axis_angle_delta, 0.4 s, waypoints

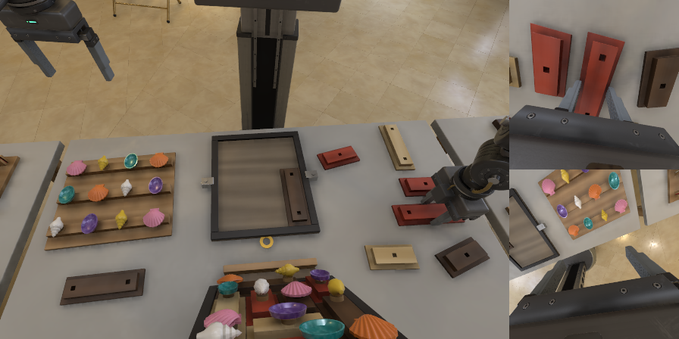R 404 -348 1072, 0 0 -100, 0 -100 0, 110. L 505 451 803, 0 0 -100, 99 15 0, 47. Camera 807 32 1393, -54 -4 -84, -9 100 1

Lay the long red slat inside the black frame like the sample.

right position: 0.1 0.1 0.0; rotation: 0.05 -0.08 1.00 0.1
left position: 0.0 0.0 0.0; rotation: 0.65 0.73 0.20 0.2; gripper: 3.1
